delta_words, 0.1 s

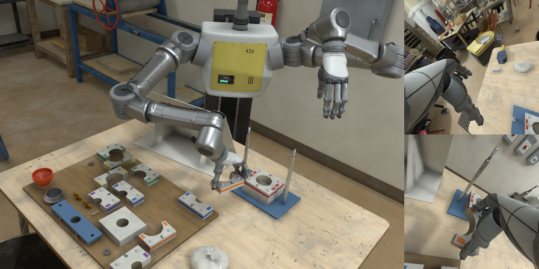R 136 845 1072, -1 100 0, 83 0 56, 102, tips 9 -10 133, 25 110 136, 6 107 136, -11 108 132. L 382 489 998, 0 100 0, -2 0 100, 104, tips 9 10 133, 25 -112 135, 6 -113 135, -11 -113 131. Base. Camera 953, 3 52 85, 100 -6 0

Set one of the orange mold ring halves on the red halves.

R right 59 up 8 away 15 ccw 5 close 15t500526504i499488503m500490500r500497500 L right 0 B500500500
